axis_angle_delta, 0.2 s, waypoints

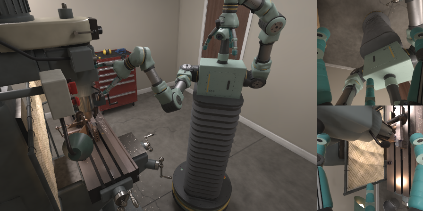R 428 -594 1382, 0 -82 -57, 0 57 -82, 142, tips 0 -82 147, 71 41 147, -71 41 147. L 312 -38 1545, 0 0 -100, 0 -100 0, 142, tips 0 82 147, 71 -41 147, -71 -41 147. Camera 1252 -133 1750, -85 -19 -50, -22 97 0

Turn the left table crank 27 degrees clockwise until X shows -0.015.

right position: 0.3 2.6 0.9; gripper: 12.8; thumb: 0.0 1.2 0.0; index: -1.0 -0.6 0.0; middle: 1.0 -0.6 0.0
left position: 0.0 0.0 0.0; rotation: -0.73 -0.68 0.01 0.1
